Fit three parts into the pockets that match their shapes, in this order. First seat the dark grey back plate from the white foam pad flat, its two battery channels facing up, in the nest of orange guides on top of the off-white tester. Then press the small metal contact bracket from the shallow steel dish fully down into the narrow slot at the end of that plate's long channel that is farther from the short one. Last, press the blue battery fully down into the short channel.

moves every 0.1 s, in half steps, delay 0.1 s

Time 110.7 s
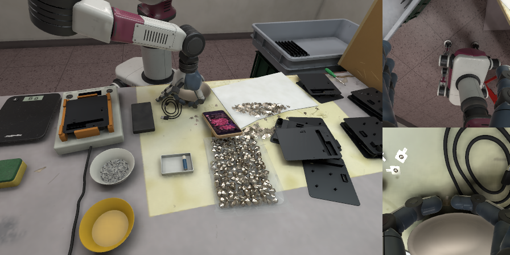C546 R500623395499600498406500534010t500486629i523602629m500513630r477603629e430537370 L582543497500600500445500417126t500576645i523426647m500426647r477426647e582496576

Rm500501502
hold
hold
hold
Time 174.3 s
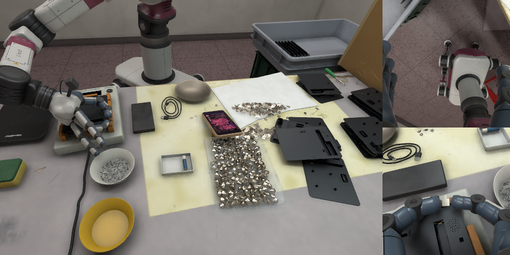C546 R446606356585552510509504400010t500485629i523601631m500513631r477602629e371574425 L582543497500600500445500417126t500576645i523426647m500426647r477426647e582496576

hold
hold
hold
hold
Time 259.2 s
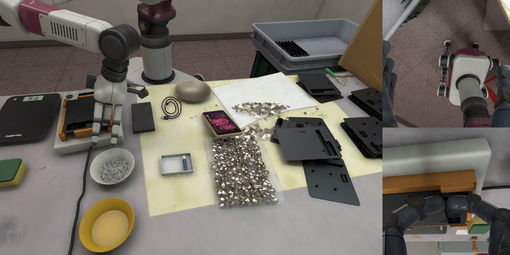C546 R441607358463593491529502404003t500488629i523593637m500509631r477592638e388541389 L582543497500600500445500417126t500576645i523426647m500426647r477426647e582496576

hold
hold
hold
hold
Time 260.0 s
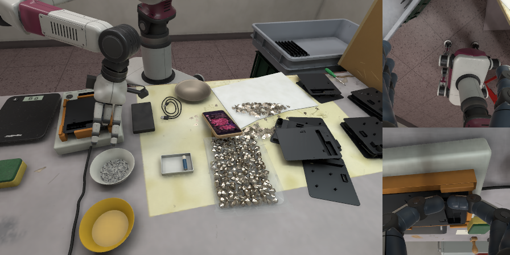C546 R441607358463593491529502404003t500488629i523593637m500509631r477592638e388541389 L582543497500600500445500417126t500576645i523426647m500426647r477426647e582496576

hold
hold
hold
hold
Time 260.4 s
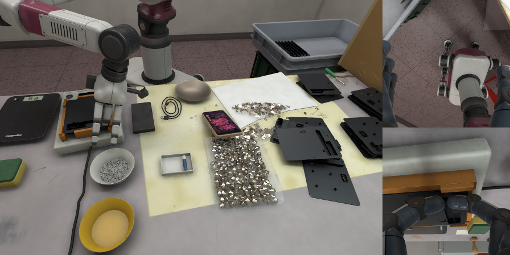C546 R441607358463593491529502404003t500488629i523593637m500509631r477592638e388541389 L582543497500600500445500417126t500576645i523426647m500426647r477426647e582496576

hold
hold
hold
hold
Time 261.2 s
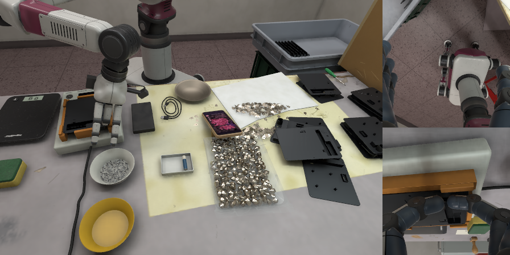C546 R441607358463593491529502404003t500488629i523593637m500509631r477592638e388541389 L582543497500600500445500417126t500576645i523426647m500426647r477426647e582496576

hold
hold
hold
hold
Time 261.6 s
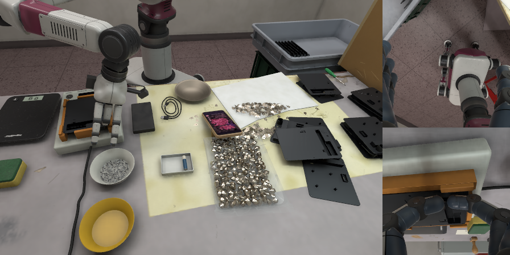C546 R441607358463593491529502404003t500488629i523593637m500509631r477592638e388541389 L582543497500600500445500417126t500576645i523426647m500426647r477426647e582496576

hold
hold
hold
hold
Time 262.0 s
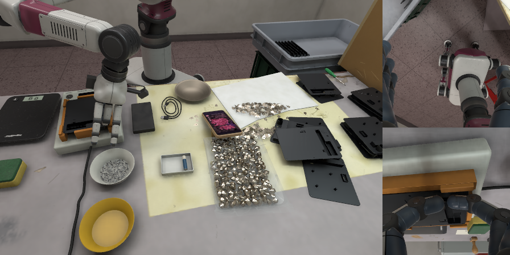C546 R441607358463593491529502404003t500488629i523593637m500509631r477592638e388541389 L582543497500600500445500417126t500576645i523426647m500426647r477426647e582496576

hold
hold
hold
hold
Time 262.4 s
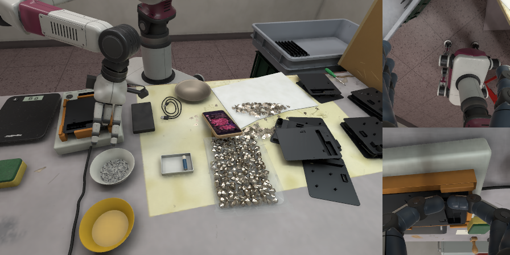C546 R441607358463593491529502404003t500488629i523593637m500509631r477592638e388541389 L582543497500600500445500417126t500576645i523426647m500426647r477426647e582496576

hold
hold
hold
hold
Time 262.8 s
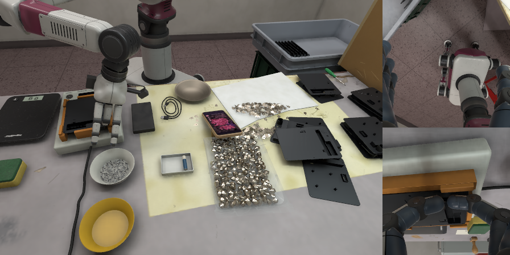C546 R441607358463593491529502404003t500488629i523593637m500509631r477592638e388541389 L582543497500600500445500417126t500576645i523426647m500426647r477426647e582496576

hold
hold
hold
R498500500505500486500
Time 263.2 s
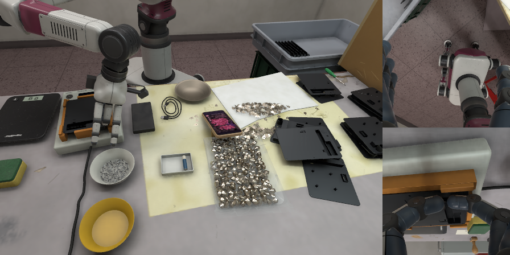C546 R441607358463593491529502404003t500488629i523593637m500509631r477592638e388541389 L582543497500600500445500417126t500576645i523426647m500426647r477426647e582496576

R498502500508500474500
R496502498510500469500
R496502498510500469500
R498502500512500469500
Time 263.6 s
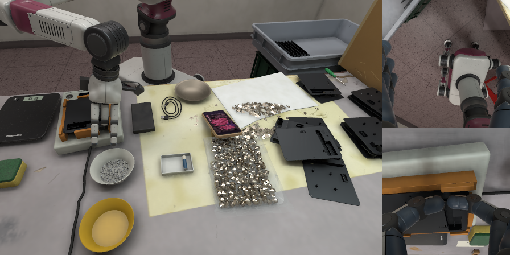C546 R441608358482598497529502404003t500488629i523593637m500509631r477592638e380543396 L582543497500600500445500417126t500576645i523426647m500426647r477426647e582496576

R498502500510500473500
R498500500505500482500
hold
hold
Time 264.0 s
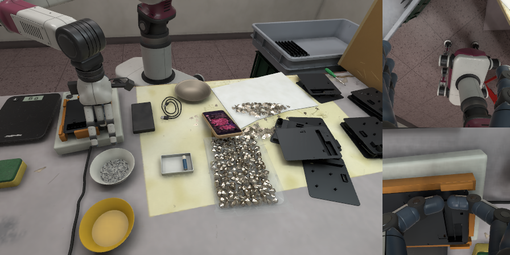C546 R441608358495600501530503405003t500488630i523593637m500509631r477592638e376546400 L582542497500600500445500417126t500576645i523426647m500426647r477426647e582496576

hold
hold
hold
hold
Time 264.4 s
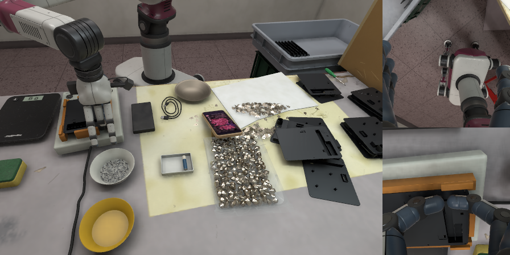C546 R441608358496600501530503405003t500488630i523593637m500509631r477592638e376546400 L582542497500600500445500417126t500576645i523426647m500426647r477426647e582496576

hold
hold
hold
hold
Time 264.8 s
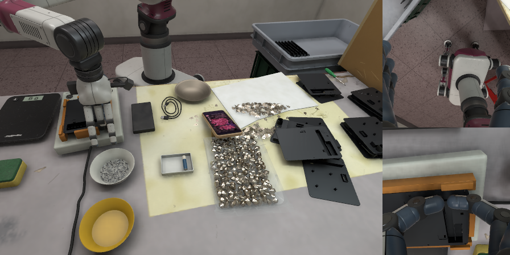C546 R441608358495600501530503405003t500488630i523593637m500509631r477592638e376546400 L582543497500600500445500417126t500576645i523426647m500426647r477426647e582496576

hold
hold
hold
hold
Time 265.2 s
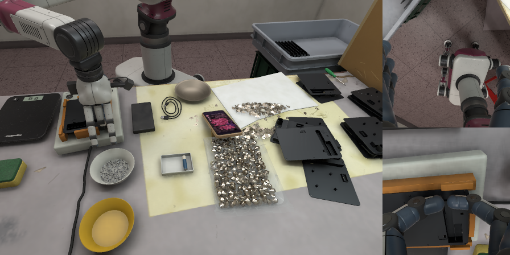C546 R441608358495600501530503405003t500488630i523593637m500509631r477592638e376546400 L582543497500600500445500417126t500576645i523426647m500426647r477426647e582496576

hold
hold
hold
hold
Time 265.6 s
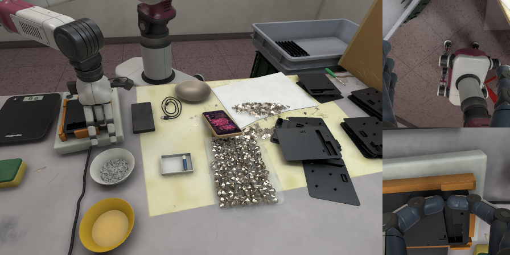C546 R441608358495600501530503405003t500488630i523593637m500509631r477592638e376546400 L582543497500600500445500417126t500576645i523426647m500426647r477426647e582496576

hold
hold
hold
hold
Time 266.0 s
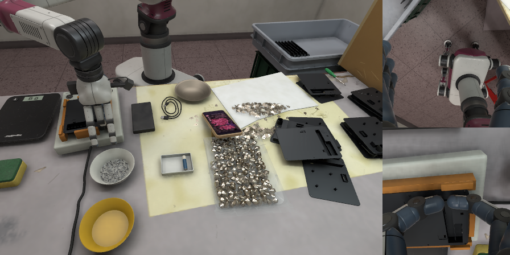C546 R441608358495600501530503405003t500488630i523593637m500509631r477592638e376546400 L582543497500600500445500417126t500576645i523426647m500426647r477426647e582496576

hold
hold
hold
hold
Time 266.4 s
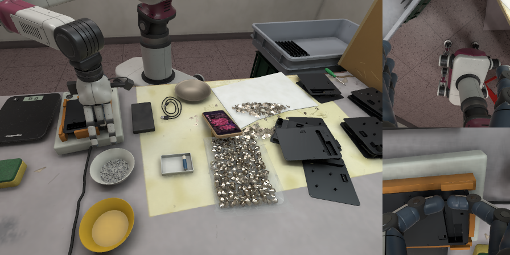C546 R441608358495600501530503405003t500488630i523593637m500509631r477592638e376546400 L582543497500600500445500417126t500576645i523426647m500426647r477426647e582496576

hold
hold
hold
hold
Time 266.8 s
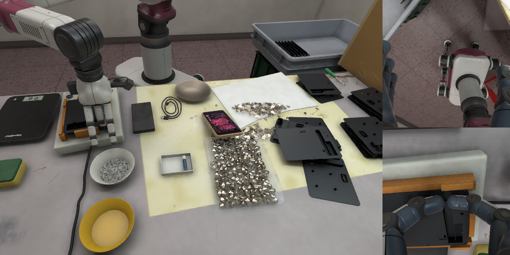C546 R441608358495600501530503405003t500488630i523593637m500509631r477592638e376546400 L582543497500600500445500417126t500576645i523426647m500426647r477426647e582496576

hold
hold
hold
hold
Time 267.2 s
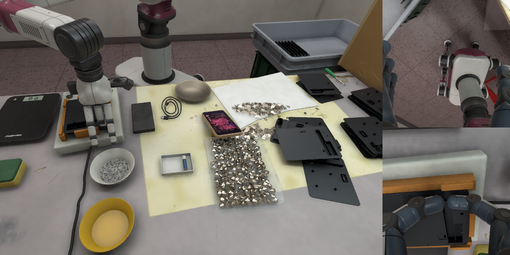C546 R441608358495600501530503405003t500488630i523593637m500509631r477592638e376546400 L582543497500600500445500417126t500576645i523426647m500426647r477426647e582496576

hold
hold
hold
hold
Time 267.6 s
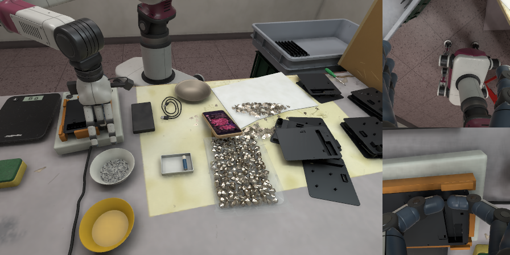C546 R441608358495600501530503405003t500488630i523593637m500509631r477592638e376546400 L582543497500600500445500417126t500576645i523426647m500426647r477426647e582496576

hold
hold
hold
hold
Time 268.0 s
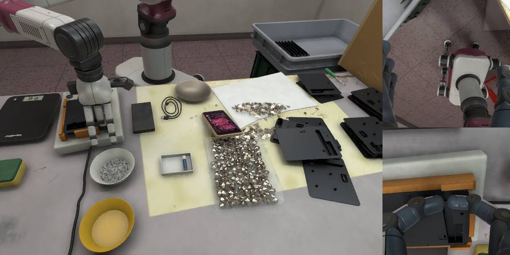C546 R441608358495600501530503405003t500488630i523593637m500509631r477592638e376546400 L582543497500600500445500417126t500576645i523426647m500426647r477426647e582496576

hold
hold
hold
hold
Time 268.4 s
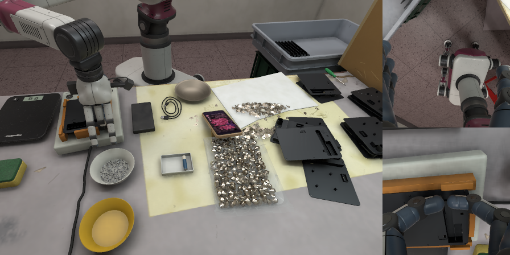C546 R441608358495600501530503405003t500488630i523593637m500509631r477592638e376546400 L582543497500600500445500417126t500576645i523426647m500426647r477426647e582496576

hold
hold
hold
hold
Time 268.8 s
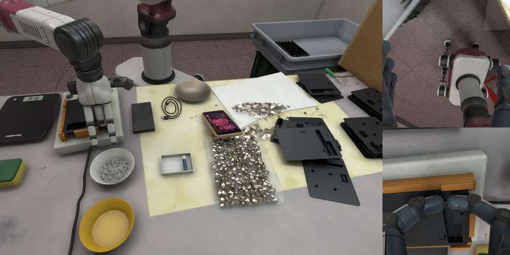C546 R441608358495600501530503405003t500488630i523593637m500509631r477592638e376546400 L582543497500600500445500417126t500576645i523426647m500426647r477426647e582496576

hold
hold
hold
hold
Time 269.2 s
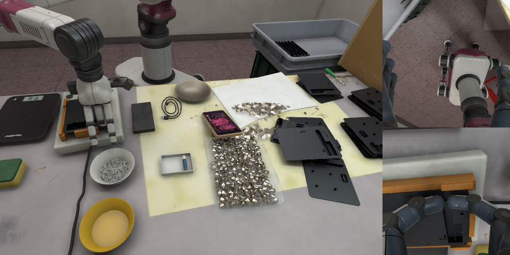C546 R441608358495600501530503405003t500488630i523593637m500509631r477592638e376546400 L582543497500600500445500417126t500576645i523426647m500426647r477426647e582496576

Rt500503498i500499501m500497499r500499500
Rt500501499m500499500
Rt500499500i500500499m500501500r500501500
Rt500498500i500500499m500502500
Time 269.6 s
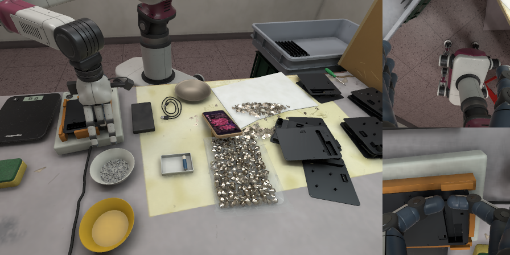C546 R441608358495600501530503405003t500488629i523592638m500509631r477591638e376546400 L582543497500600500445500417126t500576645i523426647m500426647r477426647e582496576

Rt500496500i500501499m500504500
Rt500496500i500504497m500505500r500502498
Rr500503497
Rr500504497
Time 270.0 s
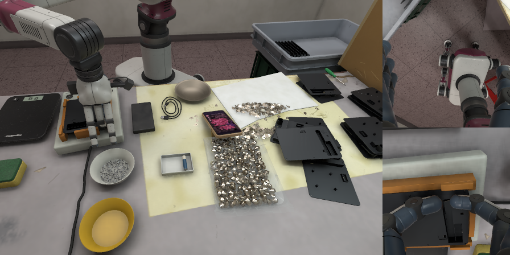C546 R441608358495600501530503405011t500485629i523595635m500513631r477592638e376546400 L582543497500600500445500417126t500576645i523426647m500426647r477426647e582496576

Rr500504497
hold
Rr500502498
Rr500500499
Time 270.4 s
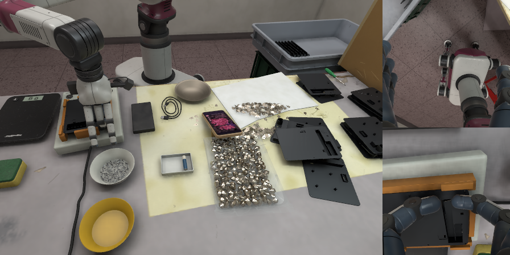C546 R441608358495600501530503405013t500484629i523596634m500514631r477595635e376546400 L582543497500600500445500417126t500576645i523426647m500426647r477426647e582496576

hold
hold
Rr500501500
hold
